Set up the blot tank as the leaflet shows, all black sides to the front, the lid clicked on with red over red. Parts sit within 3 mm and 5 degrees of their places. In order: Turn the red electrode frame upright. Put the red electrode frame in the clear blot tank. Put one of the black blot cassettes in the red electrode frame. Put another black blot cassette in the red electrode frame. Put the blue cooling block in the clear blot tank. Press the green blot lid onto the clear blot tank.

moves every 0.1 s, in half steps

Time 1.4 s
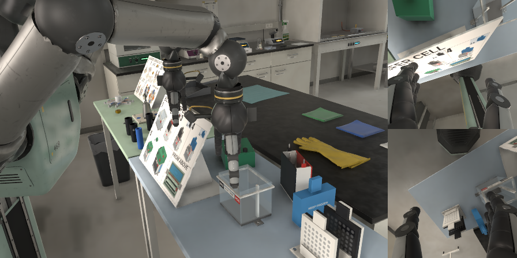C522 R512590419500600500501500600126t500425645i523574647m500574647r477574647e457505369 L477592516500600501500501400126t500576645i523426647m500426647r477426647e424504567

R498498499 L498498499
L498494499
L497488497
R497500497 L497480497
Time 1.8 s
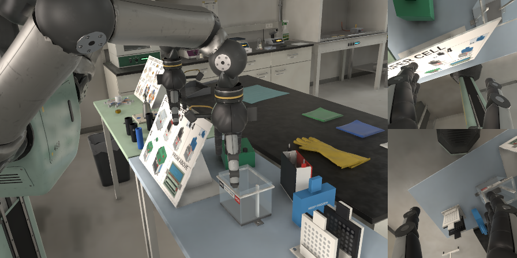C522 R512590419500600500501500600126t500425645i523574647m500574647r477574647e457505369 L477591516500600500500500400126t500576645i523426647m500426647r477426647e423504566

L497472497
L499468497
L498468499
L496472499
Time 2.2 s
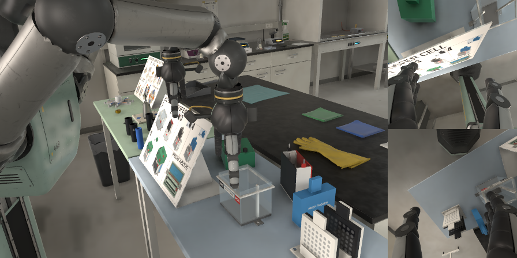C522 R512591419500600500501500600126t500425645i523574647m500574647r477574647e457505369 L477584516500600500500500400126t500576645i523426647m500426647r477426647e421501565

L496478499
L498486499e495488490
hold
hold
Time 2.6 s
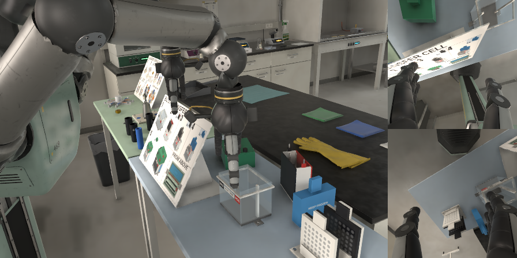C522 R512591419500600500501500600126t500425645i523574647m500574647r477574647e457505369 L477582516500600500500500400126t500576645i523426647m500426647r477426647e419499564

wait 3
L497498497
L495496496
hold
hold
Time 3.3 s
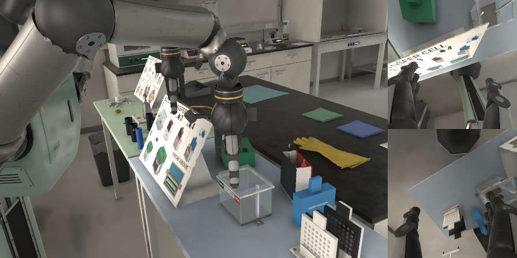C522 R512591419500600500501500600126t500425645i523574647m500574647r477574647e457505369 L476582516500600500500500400126t500576645i523426647m500426647r477426647e419499564

hold
R498494499 L498494499
R498484499e501486503 L499484497e505484497
R496468499e504470501 L499470497e505468497
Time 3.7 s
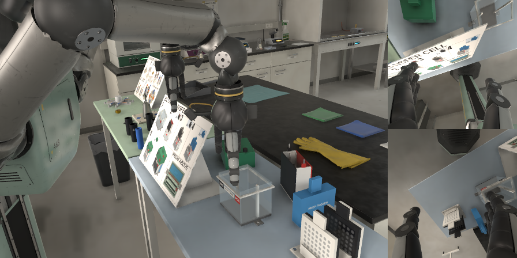C522 R512588419500600500501500600126t500425645i523574647m500574647r477574647e457504369 L476579515500600500500500400126t500576645i523426647m500426647r477426647e419498564

R497456497e501460503 L496456499e503458497
R497446497e499456504 L496446499e499454496
R496448499e501458504 L497448497e502456494
R498454499e503460505 L499454497e503458497
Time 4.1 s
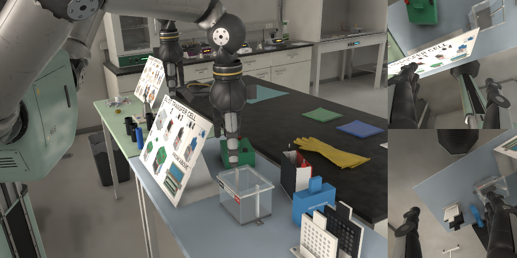C522 R512577419500600500501500600126t500425645i523574647m500574647r477574647e456494369 L476569515500600500500500400126t500576645i523426647m500426647r477426647e418488563

R498462499e503462503 L498460499e505460497
R498462499e503462503 L498460499e505458497
R496458499e503460503 L496460499e505458497
R497458497e501460503 L496458499e505458497
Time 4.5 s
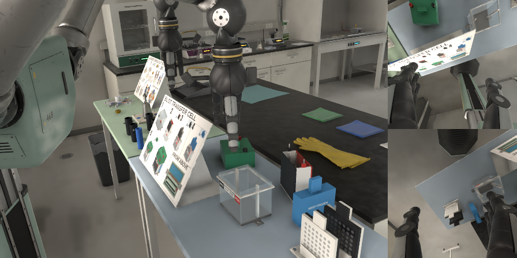C522 R512569419500600500501500600126t500425645i523574647m500574647r477574647e456485370 L476560516500600500500500400126t500576645i523426647m500426647r477426647e419480563

R497458497e503460503 L497458497e505460497
R496460499e503464503 L497460497e505460497
R498466499e506466502 L498466499e506464500
R499480497e506476500 L498480499e510472501
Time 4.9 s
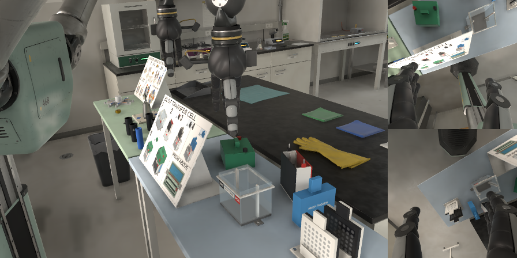C522 R512561419500600500501500600126t500425645i523574647m500574647r477574647e456477369 L476553516500600500500500400126t500576645i523426647m500426647r477426647e419471564

hold
hold
hold
hold
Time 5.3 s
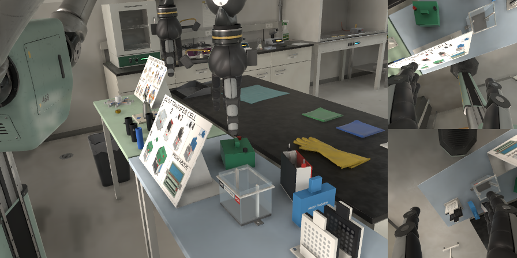C522 R512561419500600500501500600126t500425645i523574647m500574647r477574647e457475369 L476552516500600500500500400126t500576645i523426647m500426647r477426647e419470564

hold
B502499501
B510498506
B522496512
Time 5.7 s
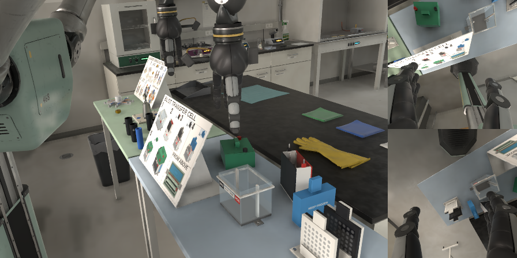C522 R514560420501600500499500600126t500425645i523574647m500574647r477574647e459475369 L477552516500600500501500400126t500576645i523426647m500426647r477426647e420469564

B533493518
B541491523
L506500496 B546490526
B547491526
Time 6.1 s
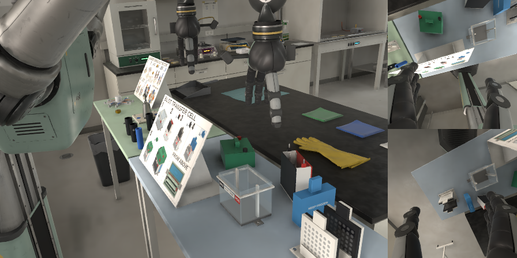C522 R536561426500600500493500600126t500425645i523574647m500574647r477574647e481475372 L493552519500600500508500400126t500576645i523426647m500426647r477426647e430469563

B544491525
B538492522
B528494516
B517497510
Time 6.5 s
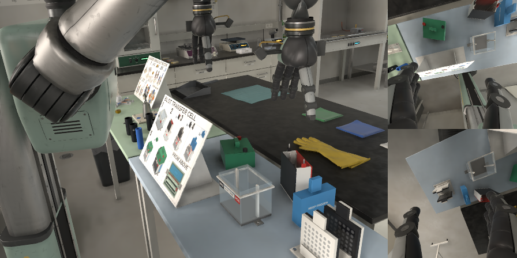C522 R552561433500600500487500599126t500425645i523574647m500574647r477574647e502475375 L503552523500600500514500401126t500576645i523426647m500426647r477426647e438469563

hold
hold
hold
hold
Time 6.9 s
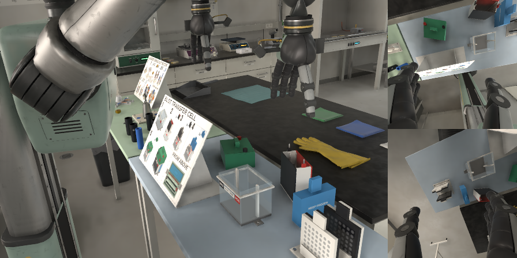C522 R551560433500600500486500599126t500425645i523574647m500574647r477574647e504475376 L501552524500600500514500401126t500576645i523426647m500426647r477426647e438469563

hold
hold
hold
hold
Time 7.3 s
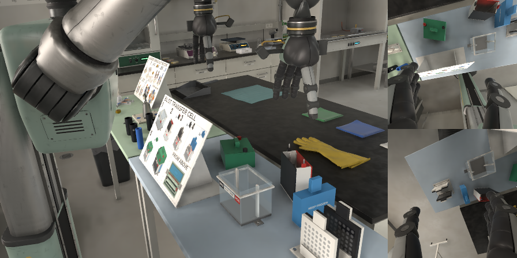C522 R553561433500600500486500599126t500425645i523574647m500574647r477574647e504475376 L503552524500600500514500401126t500576645i523426647m500426647r477426647e439469563

hold
R495498497
L500498500500498500500
L502498505498496499500
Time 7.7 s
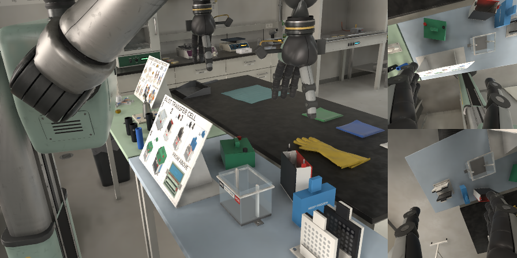C522 R552561433500600500486500599126t500425645i523574647m500574647r477574647e504475376 L503552524500600500515500401126t500576645i523426647m500426647r477426647e439469563

L501494512496492498500
L500490518496488496500
L500488522494484495500e479506510
L499488529491482496500e474506512
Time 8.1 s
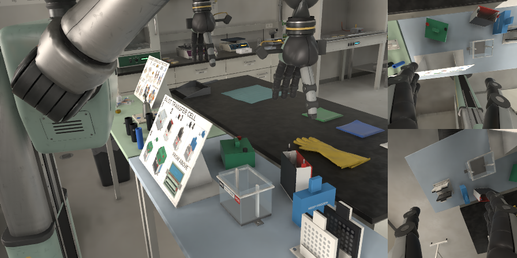C522 R552561433500600500486500599126t500425645i523574647m500574647r477574647e504475376 L503550528503600496525495403126t500576645i523426647m500426647r477426647e435471566

L501486534489478495500e471512517
L503486539487474494500e469520522
L501488543487472494500e466524523
L501490547485470495500e462528526
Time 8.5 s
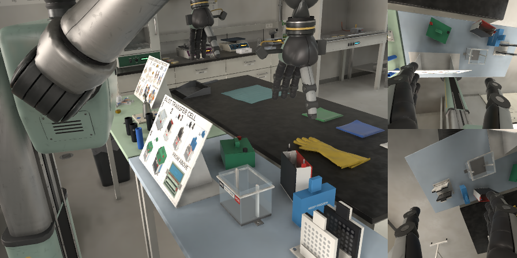C522 R552561433500600500486500599126t500425645i523574647m500574647r477574647e504475376 L504548536508599488541486410126t500576645i523426647m500426647r477426647e427476571

L498492548481468493500e462534528
L497494550479466494500e458542530
L496498552476464495500e461548530
L496506552473464496500e462554530
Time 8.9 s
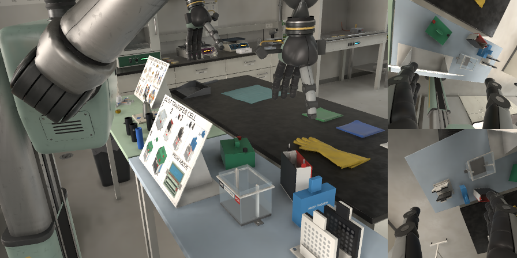C522 R552561433500600500486500599126t500425645i523574647m500574647r477574647e504475376 L504548549518594473563467430126t500576645i523426647m500426647r477426647e417485578

L498512548470464496500e466562532
L501520543468466497500e473570531
L504526538464468500500e479576530
L506532528463470502500e487576525
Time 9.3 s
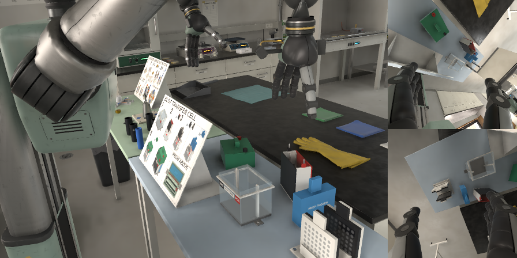C522 R552561433500600500486500599126t500425645i523574647m500574647r477574647e504475376 L506553558528584455577452459126t500576645i523426647m500426647r477426647e411501585

L512540517462472504500e497582523
L520546505462476505500e510586521
L525552495461480507500e521588517
L532552480462484510500e534584513
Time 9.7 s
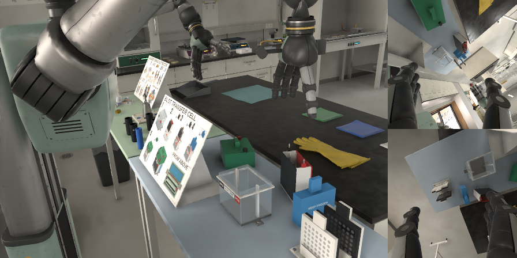C522 R552561433500600500486500599126t500425645i523574647m500574647r477574647e504475376 L511563558534570437584448487126t500576645i523426647m500426647r477426647e412520590

L538552463462488513500e546584507
L546554449463492515500e559586503
L552550436467498517500e576580495
L556540423471502517500e587566492
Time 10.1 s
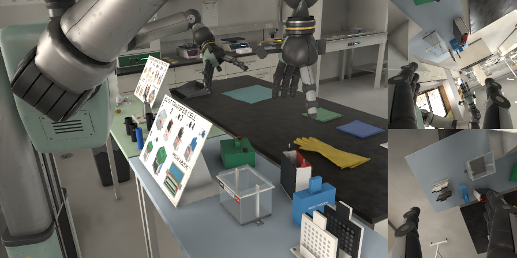C522 R552561433500600500486500599126t500425645i523574647m500574647r477574647e504475376 L522574546528555421591458504126t500576645i523426647m500426647r477426647e424537590

L558538411474506521500e594554482
L556532405480508521500e598538478
L556526396487510522500e606524472
L552522392494512521500e606512466
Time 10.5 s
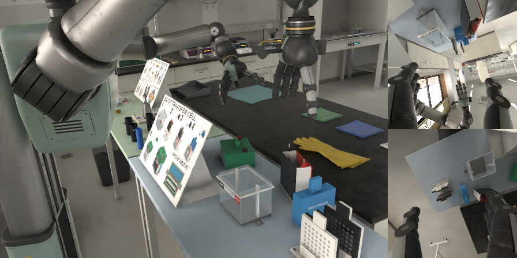C522 R552561433500600500486500599126t500425645i523574647m500574647r477574647e504475376 L533580528516547413596472503126t500576645i523426647m500426647r477426647e445546586

L546516394498514521500e607496460
L542512398504514522500e606480453
L538510401512514521500e606468445
L533508411518512518500e596462443
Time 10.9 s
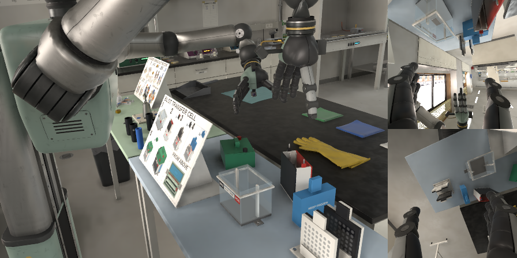C522 R552561433500600500486500599126t500425645i523574647m500574647r477574647e504475376 L544584503496553415599491490126t500576645i523426647m500426647r477426647e468543576

L530504421521510515500e588450441
L529500434527508513500e580440435
L527498446530506511500e572436431
L528496458534502508500e563430433
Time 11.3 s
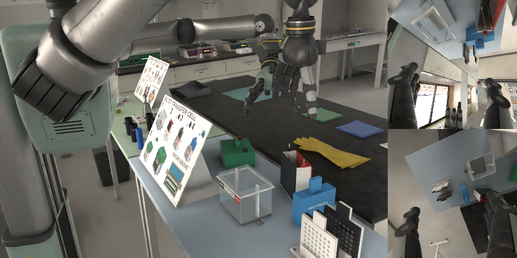C522 R552561433500600500486500599126t500425645i523574647m500574647r477574647e504475376 L550585491486568428599503484126t500576645i523426647m500426647r477426647e485530563

L528492471535500506500e554426428
L529486483537498503500e546426427
L530484495538496501500e536428428
L530482502538494499500e532430422
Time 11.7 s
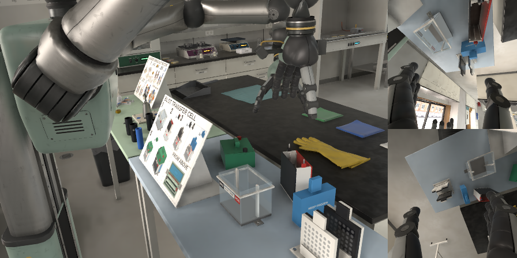C522 R552561433500600500486500599126t500425645i523574647m500574647r477574647e504475376 L557583489485585449599510488126t500576645i523426647m500426647r477426647e494515549

L529482510539492497500e524436425
L528482516538490496500e518444428
L527480518534488495500e516454432
L524480519531488496500e512460435
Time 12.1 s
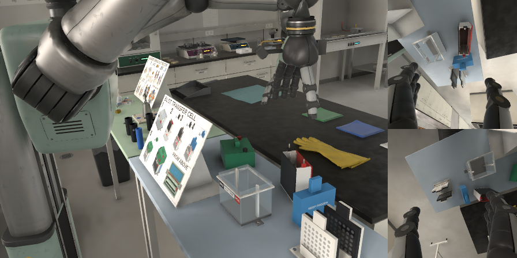C522 R552561433500600500486500599126t500425645i523574647m500574647r477574647e504475376 L565579493491596472600509498126t500576645i523426647m500426647r477426647e497502535

L521482521530490495500e510468440
L519482521526492493500e509476446
L515482519523490494500e507480450
L513482515520492496500e506488452
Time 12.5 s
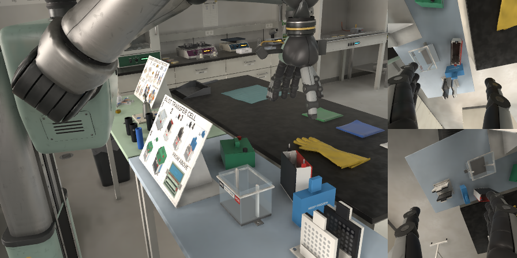C522 R552561433500600500486500599126t500425645i523574647m500574647r477574647e504475376 L569575498496599490600504507126t500576645i523426647m500426647r477426647e498495525

L511482514516494495500e506490461
L508486511513494496500e502492470
L504490509511494496500
R497498501 L502492505
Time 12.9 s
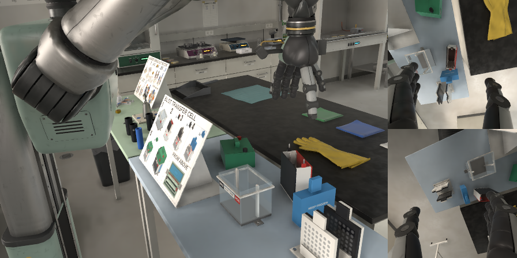C522 R552561433500600500486500599126t500425645i523574647m500574647r477574647e504475376 L572573501500600499599501511126t500576645i523426647m500426647r477426647e498492519

L498496504503500499500
L496498503503500499500
L496498500
hold
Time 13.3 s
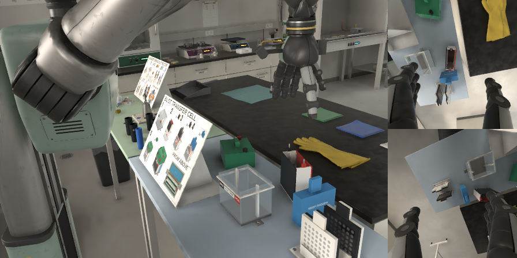C522 R552561433500600500486500599126t500425645i523574647m500574647r477574647e504475376 L572572501500600500599500511126t500576645i523426647m500426647r477426647e498492518

hold
hold
hold
L495500502
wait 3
Li500499500r500499500
Li500493497r500493497
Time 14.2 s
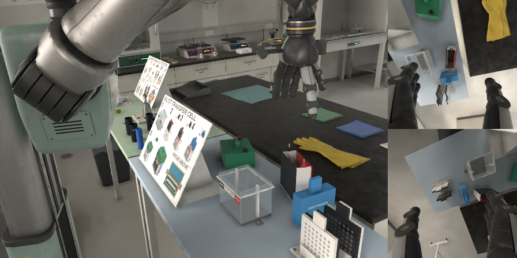C522 R552561433500600500486500599126t500425645i523574647m500574647r477574647e504475376 L572572501500600500599500511126t500576645i523426646m500426647r477426646e498492519

Li500486493r500486493
Li500482490r500482490
Li500480487r500480487
Li500485489r500485489
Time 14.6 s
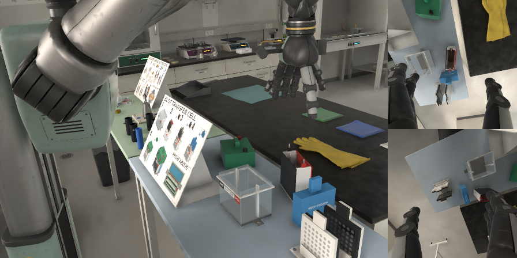C522 R552561433500600500486500599126t500425645i523574647m500574647r477574647e504475376 L572572501500600500599500511126t500576645i523410639m500426647r477410639e498492519

Li500490492r500490492
hold
hold
Ri500501499r500501499
Ri500508497r500508497
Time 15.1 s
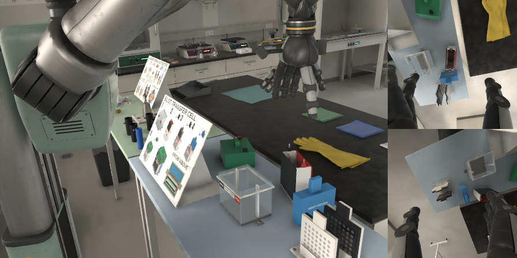C522 R552561433500600500486500599126t500425645i523574646m500574647r477574646e504475376 L572572501500600500599500511126t500576645i523398629m500426647r477398629e498492519

Ri500517492r500517492
Ri500524486r500524486
Ri500519488r500519488
Ri500513490r500513490
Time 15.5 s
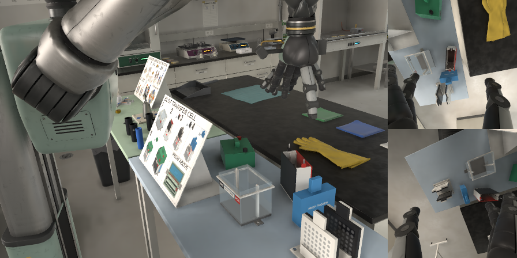C522 R552561433500600500486500599126t500424645i523598633m500574647r477598633e504475376 L572572501500600500599500511126t500576645i523398629m500426647r477398629e498492519

hold
hold
hold
R500508496t500503500m500498500 L496508498t500497500m500503500
R502518492500498500500t500506500m500494500 L496520496t500494500m500506500
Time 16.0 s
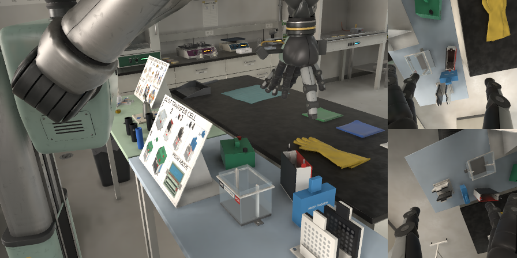C522 R552561433500600500486500599126t500425645i523602630m500573647r477602630e504475375 L572573501500600500599500511126t500575645i523398629m500427647r477398629e498492519

R505536485500494500500t500509500m500491500 L497540492t500491500m500509500
R511554479500492500500t500510500m500490500 L497558487t500490500m500510500
R517574470500488500500t500510500m500490500 L500580482t500490500m500510500
R521590463500484500500t500508500m500490500 L499596479t500492500m500511500
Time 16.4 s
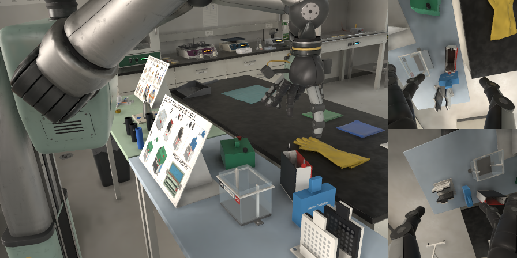C522 R554571429500600500482500598110t500435645i523602630m500563647r477602630e508481373 L572583499500600500599500511110t500565645i523398629m500438647r477398629e501499520

R523604458501482498500t500507499m500489499 L498604477t500494500m500510500
R526608457501480498500t500506499m500489499e535572475 L499600479t500494500m500504500
R522604460501482498500t500506500m500489500e537584476 L497584483t500494499m500503500
R520598465501484498500t500507500m500495500e530576481 L497568487t500499500i500501501m500509500r500501501
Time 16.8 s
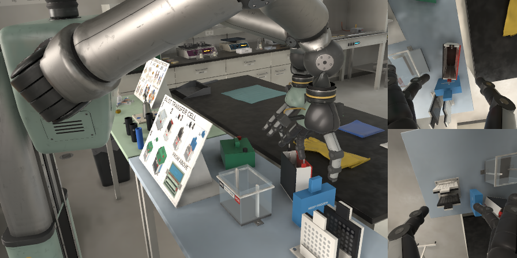C522 R561597419500600500466500594086t500444645i523602630m500548646r477602630e515496367 L572608494499600500599500511092t500556646i523398629m500447647r477398629e505511519

R514578471500488500500t500508500m500495500e521560490 L497542492t500504499i500499500m500501500r500499500
R511562479500492500500t500509500e517556493 L495526497t500501500m500499500
R506542487501494498500t500501500e512542495 L496510500t500496500
R501526494t500504500i500499501m500488499r500499501 Lt500495500
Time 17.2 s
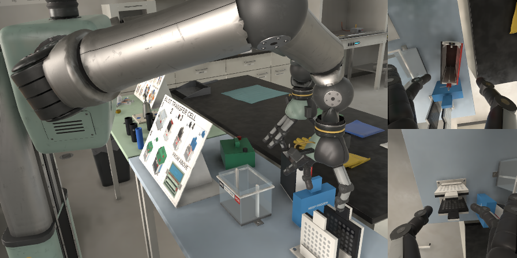C522 R564610414499600500460500592075t500451645i523602630m500544646r477602630e518507364 L573614493500600500599500511091t500558645i523397629m500449647r477397629e506515518

R499510497t500499499i500500499m500499500r500500499
Rt500502500
Rt500504500
Ri500502498r500502498
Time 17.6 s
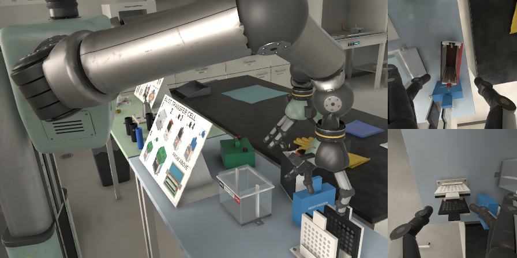C522 R564613414500600500459500591072t500452645i523599632m500542646r477599632e519508364 L573614493500600500599500511087t500554645i523398630m500449647r477398630e506516518

Ri500502498r500502498
hold
hold
R495496502i500505496r500505496
hold
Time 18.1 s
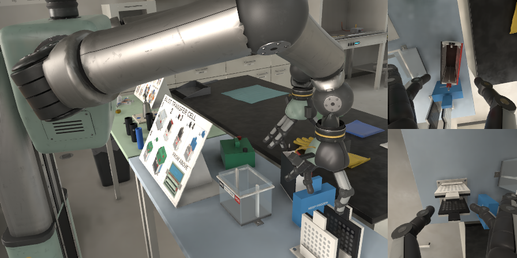C522 R564613414500600500459500591069t500455645i523598633m500542646r477598633e519508364 L573614493500600500599500511087t500554645i523398630m500449647r477398630e506516518

Ri500503497r500503497
Ri500503497r500503497
Ri500503497r500503497
Ri500503498r500503498 L496504504t500498500i500499499m500503500r500499499
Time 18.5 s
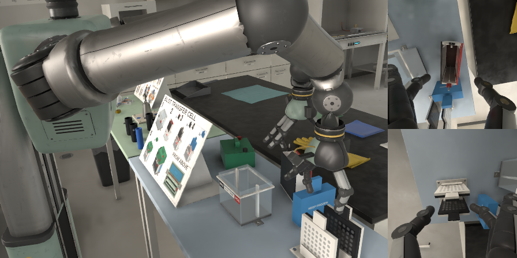C522 R564613414500600500459500591069t500455645i523599632m500542646r477599632e519508364 L573614493500600500599500511087t500554645i523398630m500449647r477398630e506516518

L494514508t500494500m500506500
Ri500503497r500503497 L490526511t500491500m500509500
L488534514498498499500t500490500m500511500
L490540515t500492500m500511500
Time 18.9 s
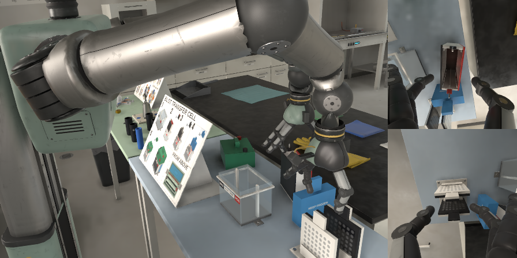C522 R564613414500600500459500591069t500455645i523602630m500542646r477602630e519508364 L572620495500600500599500511072t500546645i523399631m500457647r477399631e506518521

L492542512t500494500m500512500e504542502
L492538507t500494500m500512500
L494530504t500493500m500505500
L497520501t500491500m500500499
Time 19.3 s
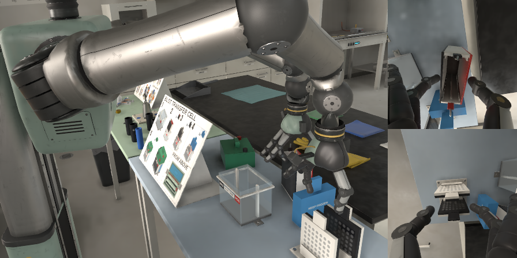C522 R564613414500600500459500591069t500455645i523603629m500542646r477603629e519508363 L571628496500600499599500512053t500540645i523399631m500469647r477399631e506525522

Lm500498500
Lt500497499i500499499m500510498r500499499
Lt500494498i500502502m500520495r500502502
Lt500490497i500506505m500525493r500506505
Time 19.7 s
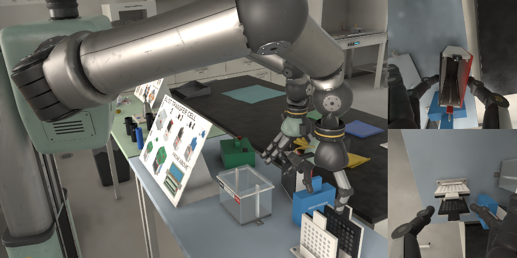C522 R564613414500600500459500591069t500455645i523603629m500542646r477603629e519508363 L571630496500600500599500512050t500537645i523400631m500470646r477400631e506526522

Li500508506m500521494r500508506
Lt500486498i500508506m500520495r500508506
Li500506505r500507505
Li500507504r500507504
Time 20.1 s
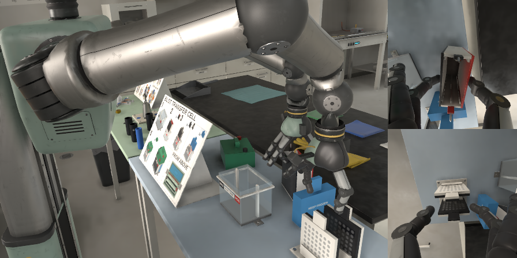C522 R564613414500600500459500591069t500455645i523603629m500542646r477603629e519508363 L571630496500600499599500512049t500537645i523408638m500471646r477409638e506526522

Li500504503
Li500501501r500505503
Lr500506503
hold
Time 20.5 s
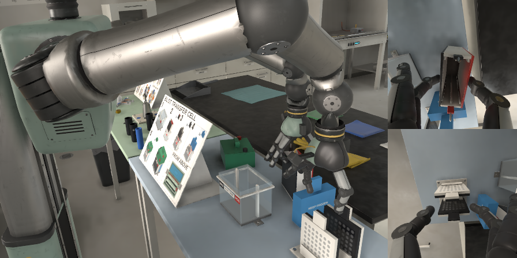C522 R564613414500600500459500591069t500455645i523603629m500542646r477603629e519508363 L571630496500600499599500512049t500537645i523413641m500471646r477416642e506526522

L497496501
Lr500504502
hold
hold
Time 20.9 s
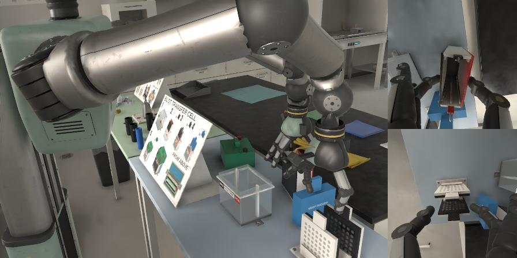C522 R564613414500600500459500591069t500455645i523603629m500542646r477603629e519508363 L571630496500600499599500512049t500537645i523413641m500471646r477421645e506526522

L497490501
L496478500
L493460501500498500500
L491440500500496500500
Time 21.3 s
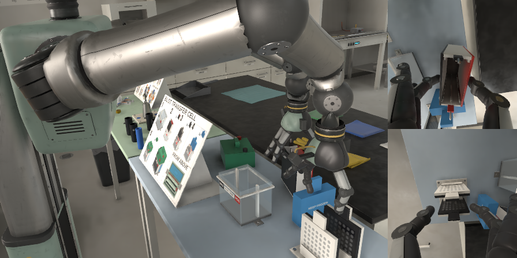C522 R564613414500600500459500591069t500455645i523603629m500542646r477603629e519508363 L571625496500600500599500512049t500537645i523413641m500471647r477422645e506523523

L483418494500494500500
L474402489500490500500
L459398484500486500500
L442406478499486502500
